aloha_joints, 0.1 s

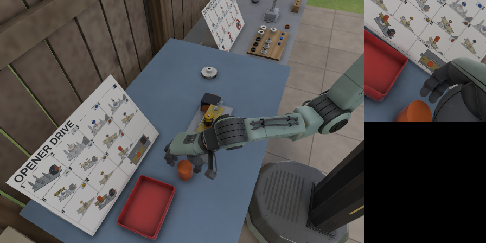R joints -46 16 94 -26 -84 43, 540 366 72, 0 1 -100, 100 -1 0, 63, tips 20 15 148, 31 97 150, 8 97 150, -14 48 79. Torso joints 732. Camera 366 686 778, 29 -54 -79, -91 -42 -4
[-0.802, 0.282, 1.649, -0.455, -1.459, 0.757, 0.55, 0.020, 0.015, 0.148, 0.031, 0.097, 0.150, 0.008, 0.097, 0.150, -0.014, 0.048, 0.079, 0.732]

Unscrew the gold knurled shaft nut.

[-0.793, 0.293, 1.737, -0.456, -1.551, 0.721, 0.55, 0.020, 0.015, 0.148, 0.031, 0.097, 0.150, 0.008, 0.097, 0.150, -0.014, 0.048, 0.079, 0.732]
